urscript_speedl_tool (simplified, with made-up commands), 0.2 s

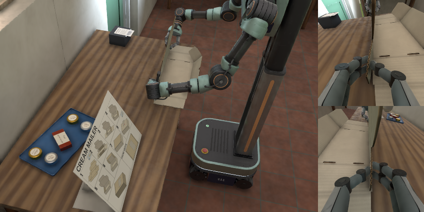R 123 1108 1675, -28 52 -81, -96 -19 22, 0, tips 0 -7 145, 12 8 146, -12 5 146. L 44 1110 1313, 9 52 85, 96 18 -21, 0, tips 0 4 144, 12 -9 147, -12 -9 146. Base. Camera 1944, 3 70 72, 100 -5 0

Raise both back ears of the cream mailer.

right: speedl(in_tool([-0.011, 0.034, 0.008, 0.52, -0.03, 0.82]), a=5)
right: rq_move(255)
right: set_thumb([0.000, 0.000, 0.000])
right: set_index([0.000, 0.000, 0.000])
right: set_middle([0.000, 0.000, 0.000])
left: speedl(in_tool([-0.012, -0.035, 0.005, -0.50, 0.02, -0.84]), a=5)
left: rq_move(255)
left: set_thumb([0.000, 0.000, 0.000])
left: set_index([0.000, 0.000, 0.000])
left: set_middle([0.000, 0.000, 0.000])
set_base([0.000, 0.000, 0.00])
